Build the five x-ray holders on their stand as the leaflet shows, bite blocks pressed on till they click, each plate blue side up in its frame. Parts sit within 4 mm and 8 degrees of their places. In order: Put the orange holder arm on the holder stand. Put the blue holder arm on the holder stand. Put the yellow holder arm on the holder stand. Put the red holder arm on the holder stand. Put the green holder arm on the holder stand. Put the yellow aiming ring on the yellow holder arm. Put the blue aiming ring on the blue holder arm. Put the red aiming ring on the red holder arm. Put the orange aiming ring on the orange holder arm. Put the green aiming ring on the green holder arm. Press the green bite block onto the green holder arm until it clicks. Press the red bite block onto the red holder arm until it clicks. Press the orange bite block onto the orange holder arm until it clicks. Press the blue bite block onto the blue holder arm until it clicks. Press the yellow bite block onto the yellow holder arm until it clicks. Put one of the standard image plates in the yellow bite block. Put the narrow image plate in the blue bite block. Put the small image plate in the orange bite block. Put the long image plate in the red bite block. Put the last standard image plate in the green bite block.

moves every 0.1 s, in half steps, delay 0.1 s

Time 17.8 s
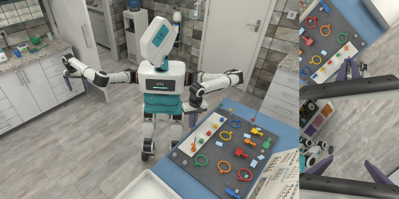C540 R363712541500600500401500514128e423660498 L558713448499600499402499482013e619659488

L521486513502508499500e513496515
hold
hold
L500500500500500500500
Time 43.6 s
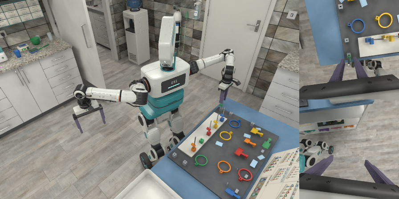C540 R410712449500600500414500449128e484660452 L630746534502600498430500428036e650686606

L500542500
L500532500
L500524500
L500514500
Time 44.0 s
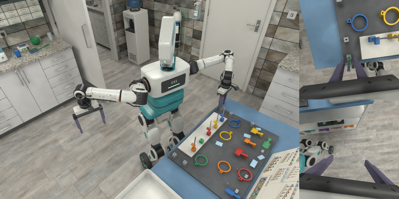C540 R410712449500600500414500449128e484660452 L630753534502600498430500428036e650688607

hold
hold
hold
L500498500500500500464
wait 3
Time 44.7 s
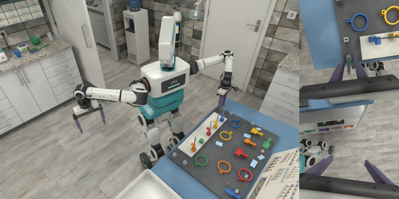C540 R410712449500600500414500449128e484660452 L630754534502600498430500428036e650688607

hold
hold
hold
hold
L500492500
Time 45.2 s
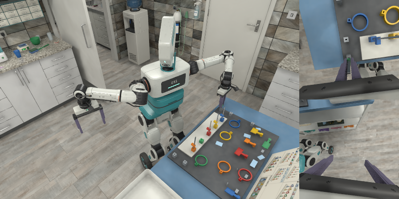C540 R410712449500600500414500449128e484660452 L630754534502600498430500428013e650688607

L500474500
L500446500
L500418500e498472491
L492412490e499456477
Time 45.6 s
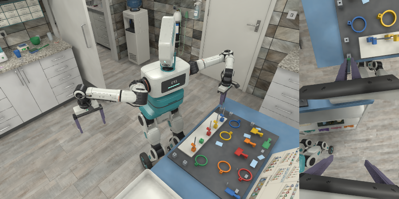C540 R410712449500600500414500449128e484660452 L630743534502600498430500428013e649685607

L482424473502500500500
L467444449
L450460426
L441468414
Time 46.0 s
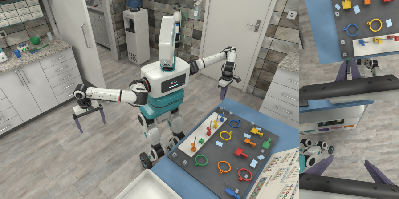C540 R410712449500600500414500449128e484660452 L625730526502600499430501428013e650676598

L440470409500500502500e481434399
L438470407
L438470407
L438472407
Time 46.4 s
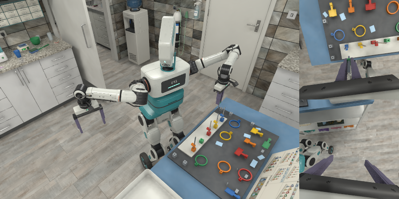C540 R410712449500600500414500449128e484660452 L609722503502600500430501428013e644659569

L440470407500500502500e451466404
L440470407e444468408
L438470407e439476413
L438472407
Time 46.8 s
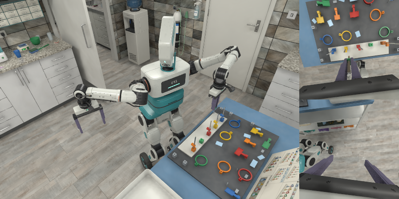C540 R410712449500600500414500449128e484660452 L595716483501600501430501428013e632652548

L438478407
L442494410498500501500
L445516415
L454546425
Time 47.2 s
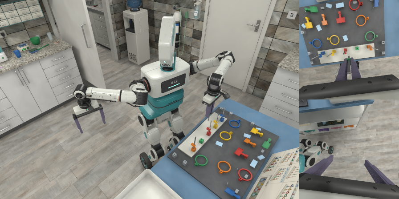C540 R410712449500600500414500449128e484660452 L582714464500600501430501428013e616654530

L468578445498500500500e464534452
L482596465e487536468
L494598484e507538481
L501584494e513534489
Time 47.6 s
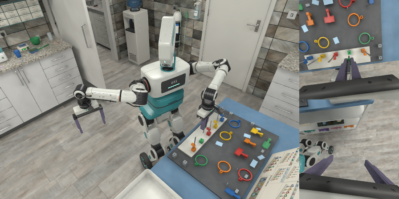C540 R410712449500600500414500449128e484660452 L576733455500600501430501428013e611662521

L502556499e512524495
L502530500e507512498
L502512500e502504500
hold
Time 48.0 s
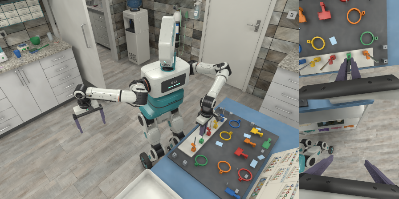C540 R410712449500600500414500449128e484660452 L577742455500600500430500428013e613666520

hold
hold
L500508502
L497516503
L498522501
